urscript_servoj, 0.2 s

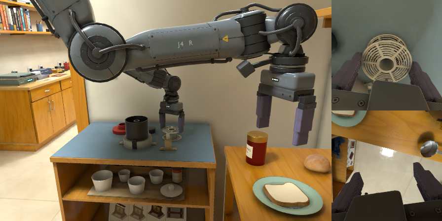R joints 22 8 7 79 23 -103 -32, 538 -384 1108, 0 0 -100, 0 -100 0, 94. L joints 24 -4 4 44 12 -67 24, 525 241 899, 0 0 -100, 60 -80 0, 89. Torso joints 730. Base. Camera 155 -770 1298, 31 91 -28, 95 -33 -2
servoj([0.3824, 0.1433, 0.1220, 1.3738, 0.4083, -1.7896, -0.5666]) # right
rq_move(0) # right
servoj([0.4162, -0.0617, 0.0649, 0.7629, 0.2108, -1.1673, 0.4134]) # left
rq_move(14) # left
set_torso([0.730])
set_base([0.000, 0.000, 0.0000])

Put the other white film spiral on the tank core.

servoj([0.4026, -0.0631, 0.0603, 0.8014, 0.2217, -1.1923, 0.4135]) # left
rq_move(43) # left
